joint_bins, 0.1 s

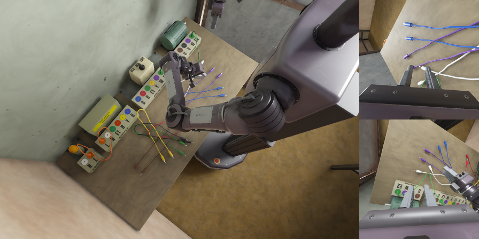R joints 94 54 -108 106 -71 13 115, 425 -204 1091, -14 21 -97, -43 87 25, 24. L joints 38 20 -66 73 -74 -9 82, 347 -27 913, -36 -47 -81, 57 58 -59, 30. Torso joints 929. Base. Camera 172 487 1939, 11 -23 -97, -80 -59 5

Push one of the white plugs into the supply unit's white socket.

128 128 128 128 128 128 128 55 129 126 127 126 128 126 153 69 127 128 128 128
